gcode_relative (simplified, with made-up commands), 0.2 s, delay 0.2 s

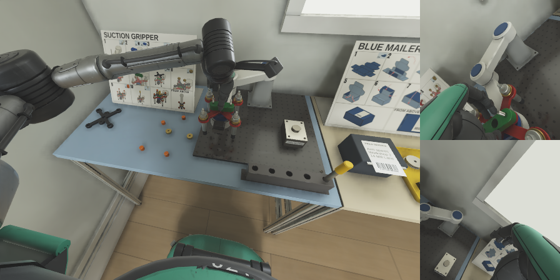R 478 -213 498, 0 -1 -100, 100 0 0, 96, tips 15 -12 123, 21 106 124, 4 106 125, -13 107 122, -28 104 102. L 518 60 173, 1 9 -100, -100 1 -1, 25, tips 14 -26 124, 24 -65 125, 6 -65 125, -10 -42 56, -22 -42 51. Base. Head 11 45. Camera 139 16 482, 59 14 -80, 19 -98 -3

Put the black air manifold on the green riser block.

T2 G91 G1 X-0.4 Y0.0 Z6.4 A0.0 B0.0 C0.0 S39.5
T2 M100 (ring) 0.0 0.4 4.3
T2 M100 (little) 0.4 1.0 3.4
